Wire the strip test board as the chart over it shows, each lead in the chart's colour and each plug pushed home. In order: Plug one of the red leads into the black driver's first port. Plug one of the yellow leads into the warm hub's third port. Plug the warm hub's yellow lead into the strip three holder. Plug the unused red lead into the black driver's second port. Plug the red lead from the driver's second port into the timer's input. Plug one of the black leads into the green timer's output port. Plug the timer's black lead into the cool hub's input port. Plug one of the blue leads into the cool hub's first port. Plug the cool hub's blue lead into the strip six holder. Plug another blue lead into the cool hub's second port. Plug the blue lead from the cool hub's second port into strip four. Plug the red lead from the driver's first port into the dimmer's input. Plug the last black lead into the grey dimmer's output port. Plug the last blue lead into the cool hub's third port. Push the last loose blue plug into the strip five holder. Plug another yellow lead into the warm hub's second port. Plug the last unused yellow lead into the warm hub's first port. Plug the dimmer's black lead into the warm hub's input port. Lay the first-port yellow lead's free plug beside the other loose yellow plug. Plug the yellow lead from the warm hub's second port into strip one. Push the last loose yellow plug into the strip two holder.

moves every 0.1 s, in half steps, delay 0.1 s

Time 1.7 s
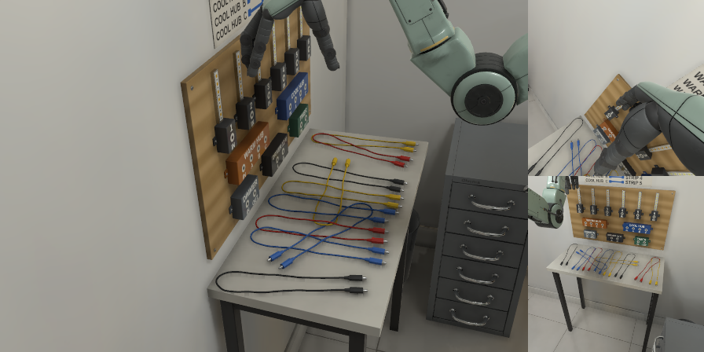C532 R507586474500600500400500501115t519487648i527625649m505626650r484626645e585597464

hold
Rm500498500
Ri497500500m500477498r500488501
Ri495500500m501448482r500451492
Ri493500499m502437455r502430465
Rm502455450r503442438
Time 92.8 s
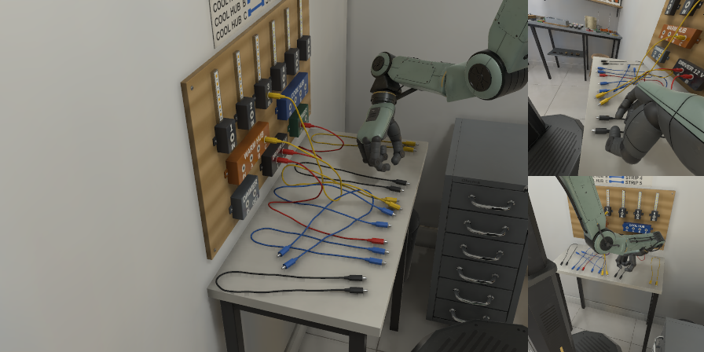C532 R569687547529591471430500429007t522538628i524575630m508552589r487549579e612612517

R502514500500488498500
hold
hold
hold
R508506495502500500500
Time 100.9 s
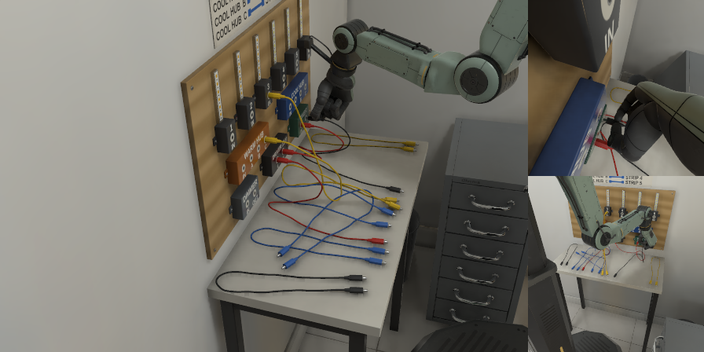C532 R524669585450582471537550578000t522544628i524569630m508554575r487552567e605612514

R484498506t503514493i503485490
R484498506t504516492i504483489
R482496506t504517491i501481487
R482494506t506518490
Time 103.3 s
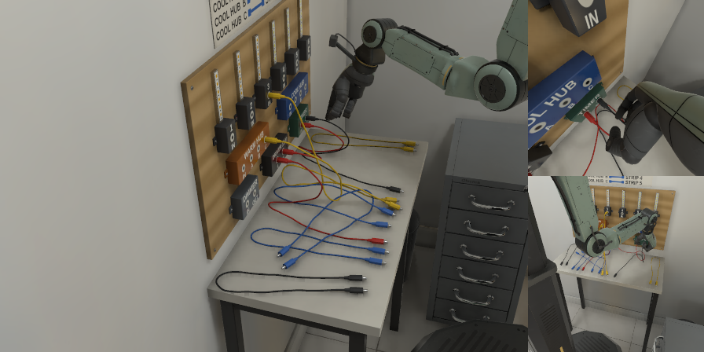C532 R534666577458578453492548587008t522537629i524576631m508553588r487549578e615615507

R544506461511442513500
R542508460512440515500
R540508460512438515500m500500501
R536510460512438515500
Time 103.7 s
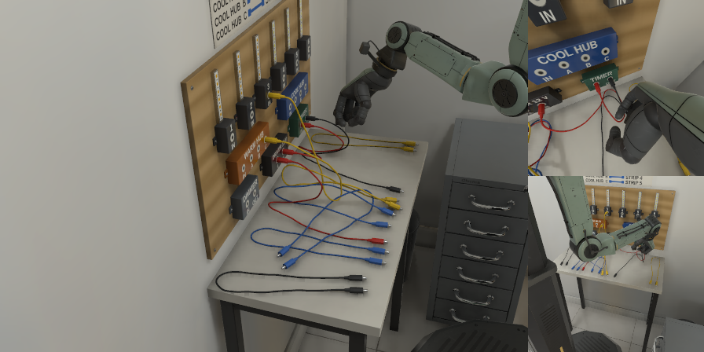C532 R545667568473579444450538578007t522537629i524576631m508552589r487548580e621616502

R532512459512436515500
R530514455512434515500
R527516453512430517500
R524518453512424517500
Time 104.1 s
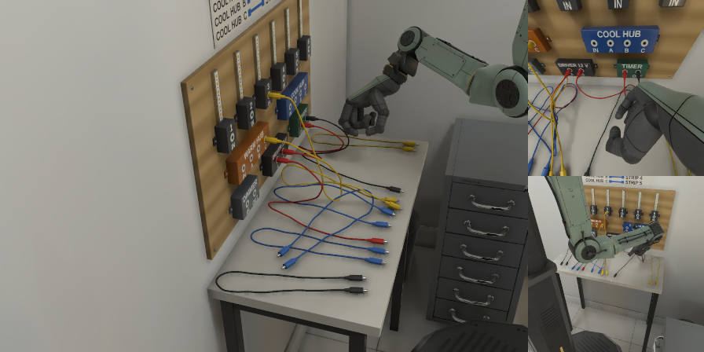C532 R553670558491582444415523547007t522537629i524576631m508552590r487548580e622616502

R520518454512420517500
R517522452510416517500
R515526452508416517500
R514528456508418515500
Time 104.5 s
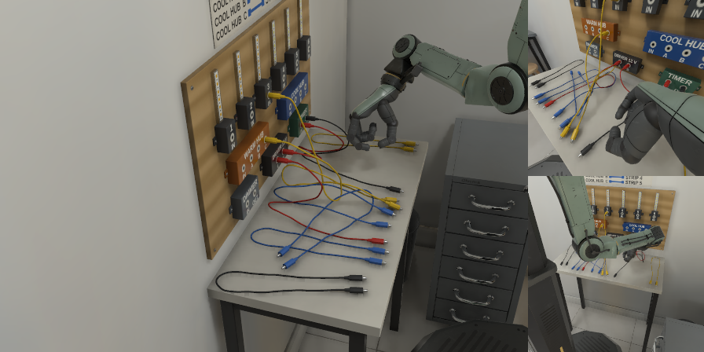C532 R559675548511588453401508491007t522537629i524576631m508552590r487548580e620615506

R510530463505420512500
R509534471503426508500
R508536479500438504500
R505536487500450502500
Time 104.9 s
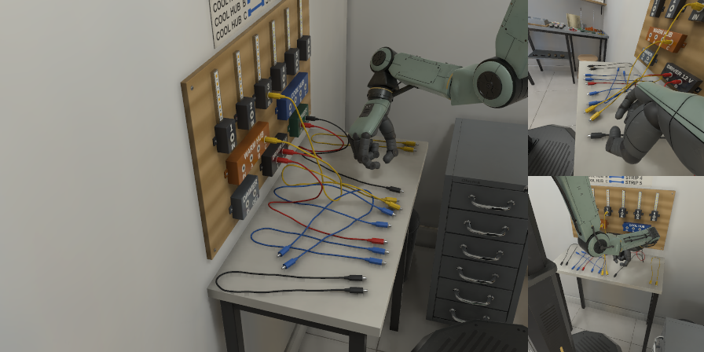C532 R562682540526591469423500436007t522537629i524576631m508552590r487548580e614614511

R503530494500462500500
R504522496500474498500
R502514500500486498500
hold
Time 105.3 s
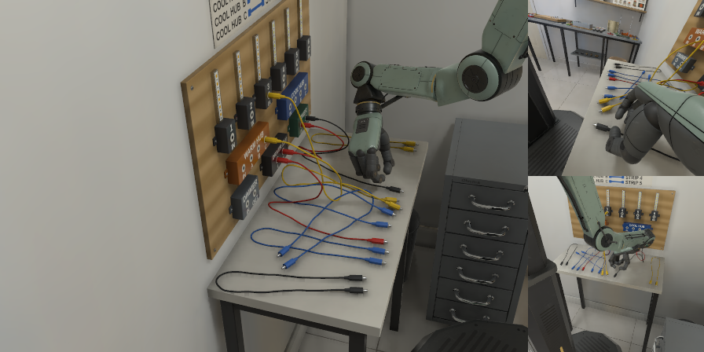C532 R564688539534591478446500416007t522537629i524576631m508552590r487548580e608612516

hold
hold
R507508493502498500500
R515516488504496498500
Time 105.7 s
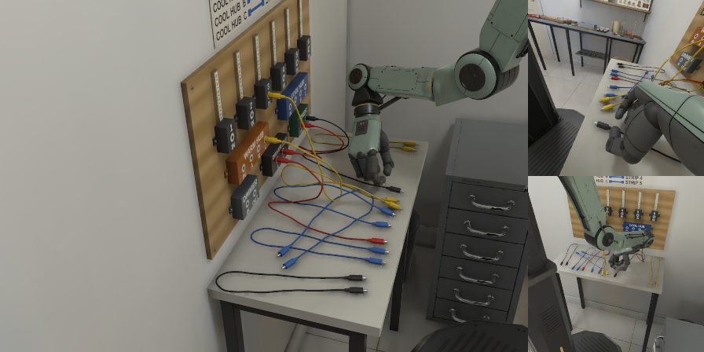C532 R564689539535591478448500415007t522537629i524576631m508552590r487548580e607611517

R519524488504496498500
R517528490504496498500
R513528493
R506522495502498500500t500501500i500498500
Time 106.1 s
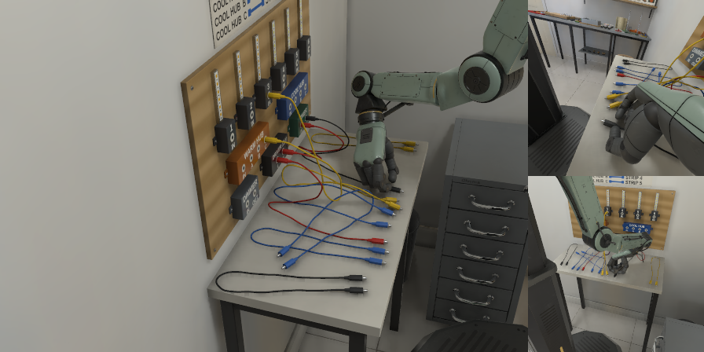C532 R568694537537591482450503413007t522537629i524576631m508552590r487548580e608612514

R500512500i500498499
Rt501504498i501495498m500500498r500500498
Rt501509496i501491496m500499496r500500496
R500504500t501513494i502488494
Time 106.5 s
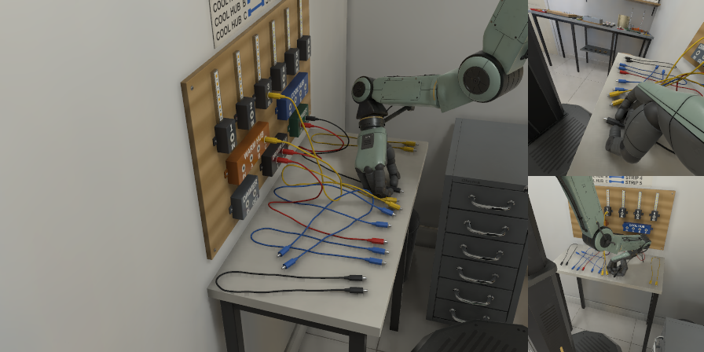C532 R568697536537591483451503413004t523539628i524573629m508552589r487548579e608612514

Rt502517491i503485492m500500496r500500496
Rt502514494i503488494m500500496r500500497
Rt502512495i502488495m500500496r500500497
Rt501509496i500491496m500500496r500501497
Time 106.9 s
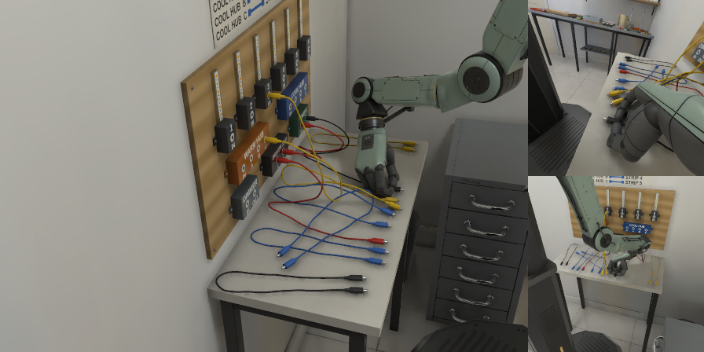C532 R568697536537591483451504413000t523544626i527569628m508552584r487548574e608612514

Rt501511494i499490494m500500496r500501497
R500500500t502513493i501488493m500500496r500501497
R500494500t502515492i502486492m500501497r500501497
R500486500t502513493i502487493m500501498
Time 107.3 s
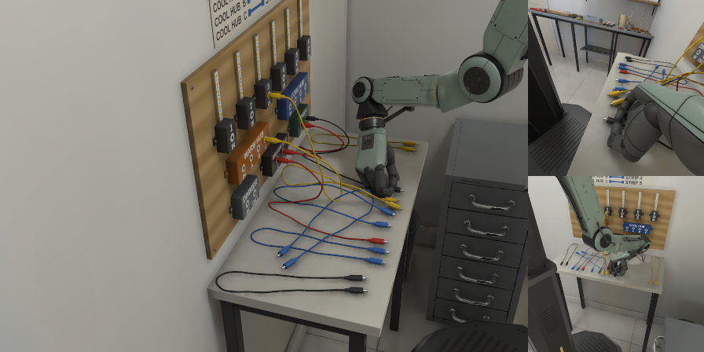C532 R568697536537591483451504413000t522544627i525569628m508552579r487549570e608612514

R500476500t502509495i502491495m500501498r500501498
R500470500t501504498i501495497m500501498r500501498
R500474500i501496498m500501498r500502499
R502482500t501504498m500501499
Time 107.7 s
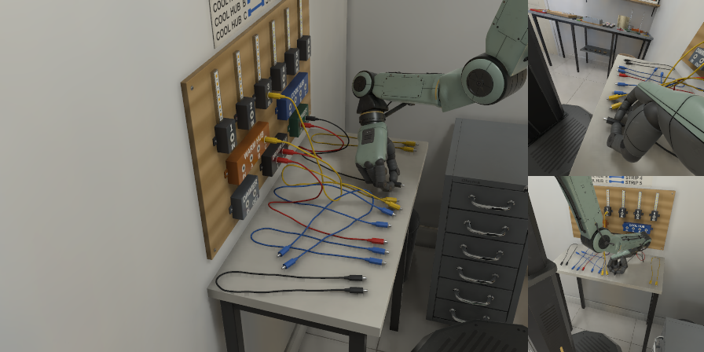C532 R568692536537591483451504413000t523544627i525569629m508553576r487551567e610613513

R500490500m500501500
Rt501508498i501493498
Ri501493497m500500501
Ri501492497
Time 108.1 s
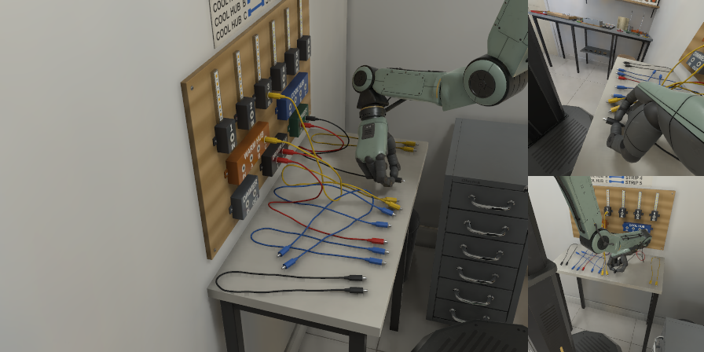C532 R568690536537591483451504413000t523544627i525569629m508554575r487552567e610613512

Rt501508497i502491496
R500498500
R500492500500506500500
R498484500502514500500
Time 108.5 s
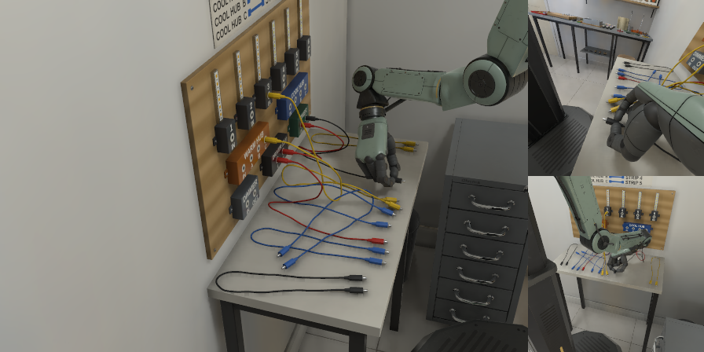C532 R568689536537591483451504413000t523544628i525568630m508554576r487552567e610613512

R494474501506526499500
R490466503508536497500
R484462504509546493500t501509495i501490494
R477460506513556491500t501511494i501489493
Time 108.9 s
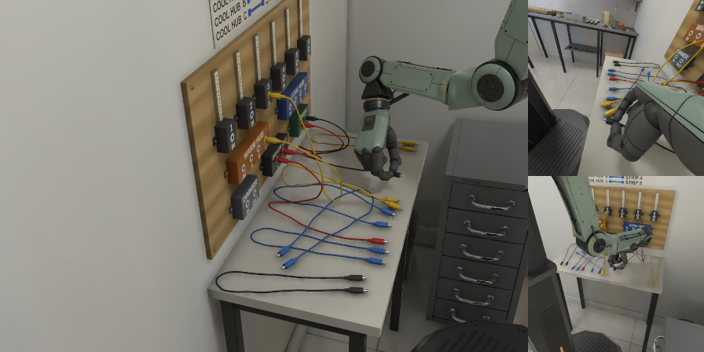C532 R567684536534592480436507424000t523544628i526568630m508554576r487552567e614614508

R469460509515564488500t502513493i502487492
R465460512517568486500t502515492i503485491
R461462514517570486500t503517491i504483490
R459464514515570488500t503519490i503481488
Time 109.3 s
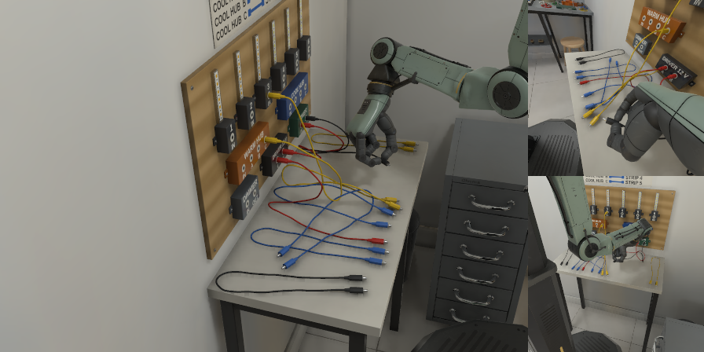C532 R560675538532591474410521463000t523544628i525568630m508554576r487552567e620616501

R459466514513570491500
R459468514513568493500
R461468516514566495500
R461470514514566497500
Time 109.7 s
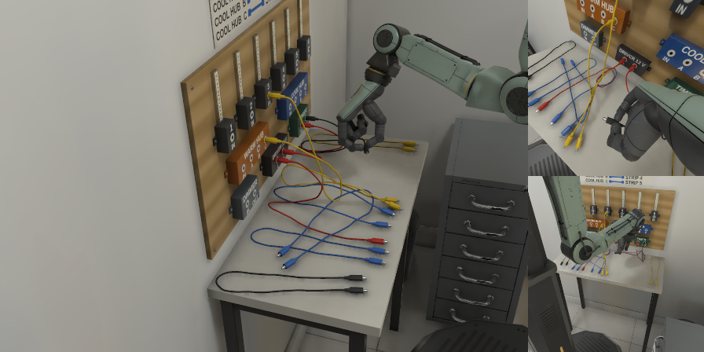C532 R551667541524592469406530516000t523544628i525568631m508554576r487552567e623616495

R461472514514564499500
R461472514512562501500
R461472514512562503500
R463474514513562505500
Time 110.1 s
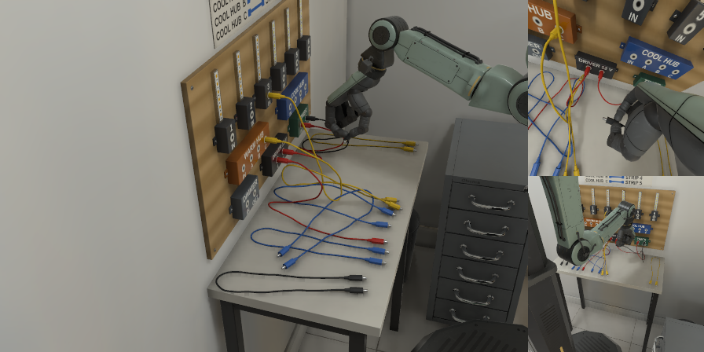C532 R541660545510595469426528562000t523545628i525568631m508554576r487552567e626616493

R463476514511560507500
R463476514511560509500
R463476514513560509500
R463478512513560511500
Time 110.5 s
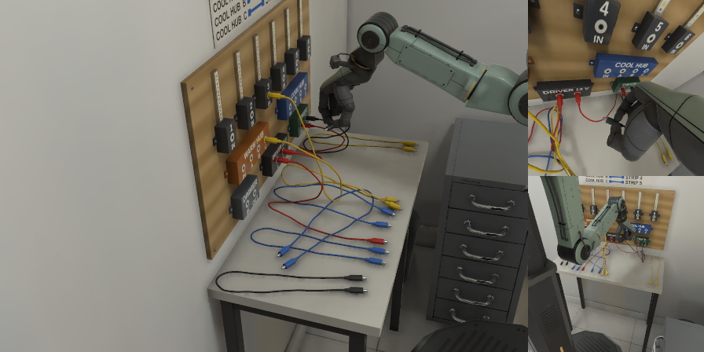C532 R533655548492597477462518591000t523545628i525568631m508554576r487552567e624616493

R465480512511562513500
R465482512512562515500
R467484511512558515500
R471486511509552513500
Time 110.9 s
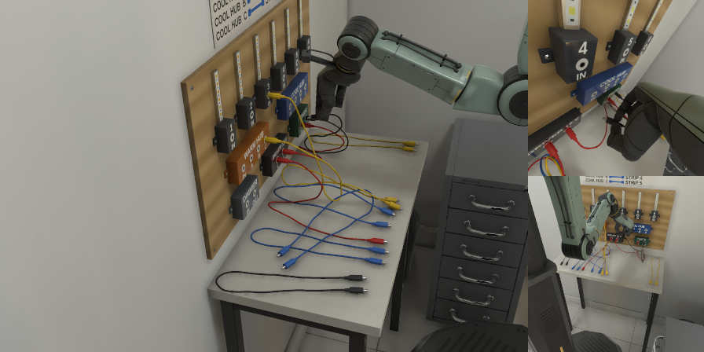C532 R524650552476597494507508599000t523545628i525568631m508554576r487552567e618616496

R479490508507540509500
R485494508503528508500
R490498505500516504500
R498500502500506500500t502514493i503484490m500500499
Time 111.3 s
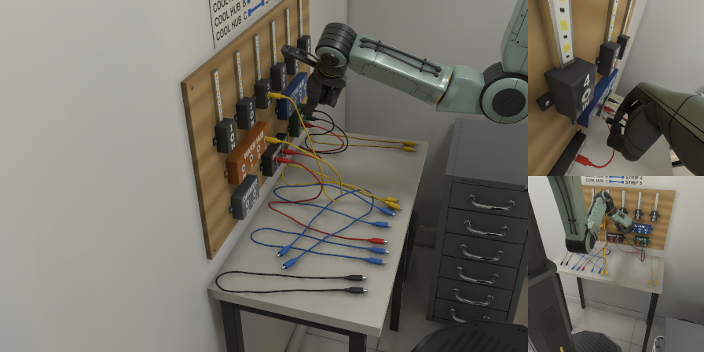C532 R518648554468594508537504593000t523545628i525568631m508554576r487552567e610615497

Rt501510495i502488492m500501498r499500499
R500500500500500500500t501507497i502491494m500500499
hold
Rm500499501r500500501
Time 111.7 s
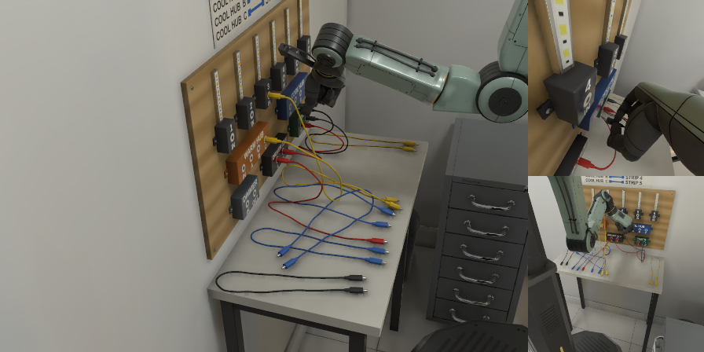C532 R518648555468594509540504592000t523544628i524568630m508555574r486552566e609615497

R496498500
R492496503500500502500
R490496503502500504500
R492498503
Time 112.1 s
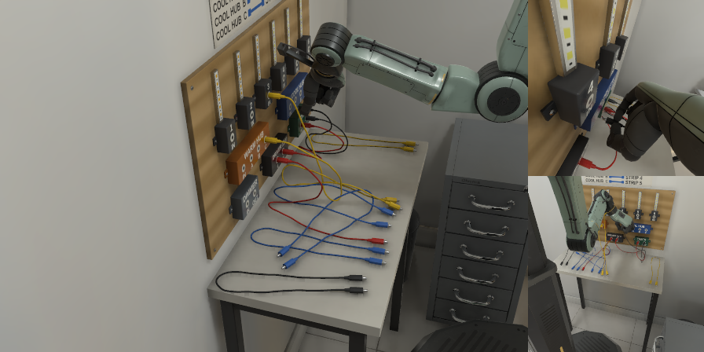C532 R517647555467594509540505592000t523544628i526568630m508554575r486552567e608614498

R492498503
R488498505
R486500505
R486498505
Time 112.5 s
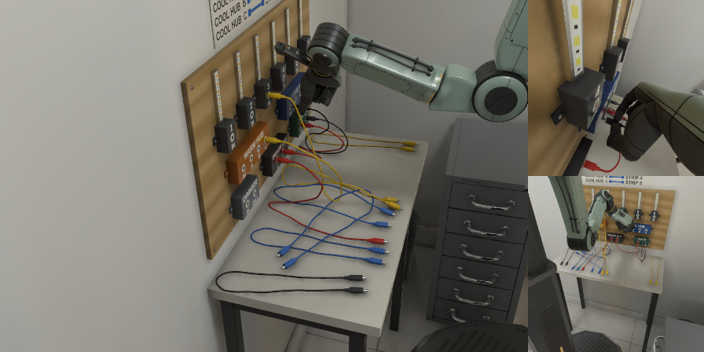C532 R515647556466594510540504592000t523544628i526568630m508554575r486552567e606614498

R488498505
R486496503500500502500t502509496i502489493m500500501
R484498504t503511494i502487491
R482498504t503513494i502485490
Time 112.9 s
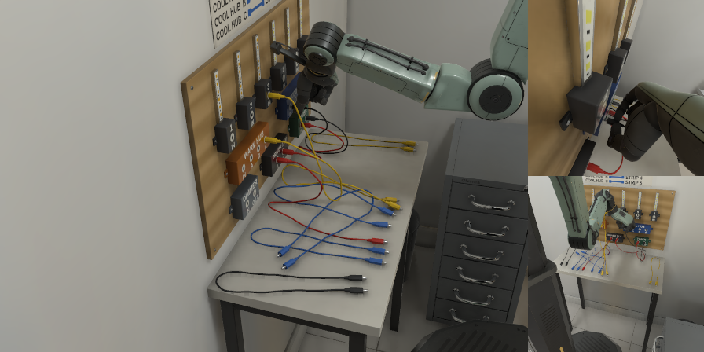C532 R513647557466594510540504592000t522544628i526569630m508554575r486552567e604614499

R482498504t504515492i501483488
R482498504t505517491i503482487
R482498506t505518491i504481487
R482498506t506518491
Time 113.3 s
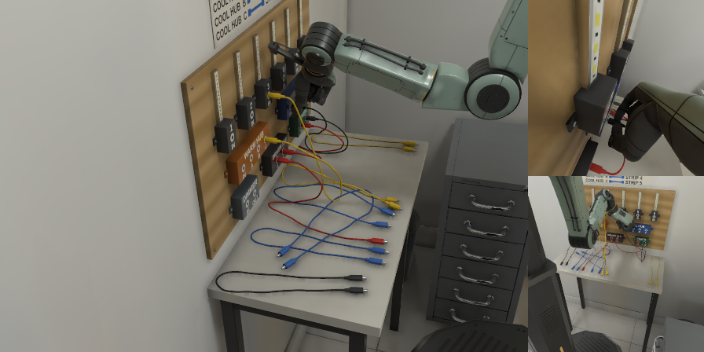C532 R512647557466594510540504591000t520545628i525569630m508554576r486552567e603613499

R486498503
hold
hold
R490498503t504512494i502486491
